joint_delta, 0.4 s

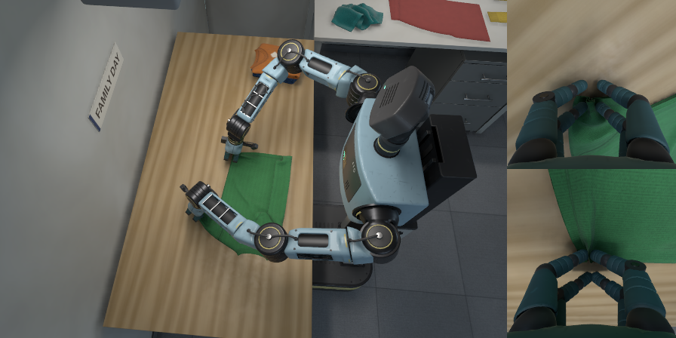R joints 86 42 -115 94 74 -58 -24, 508 -201 797, 17 -2 -99, 11 99 0, 0, tips 18 -11 128, 19 6 127, -19 6 127, -19 -5 126. L joints 72 5 -93 43 -99 64 -88, 606 45 798, 14 -11 -99, -61 -79 0, 12, tips 19 15 130, 19 -13 129, -19 -14 130, -19 14 129. Torso joints 699. Base. Camera 375 468 2039, 3 -44 -90, -100 -6 0

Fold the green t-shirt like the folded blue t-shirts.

R499496501502497499507499t500513495i500483491m500483491r500517491 L499506498512498498507493t500495499i500506499m500506499r500495500
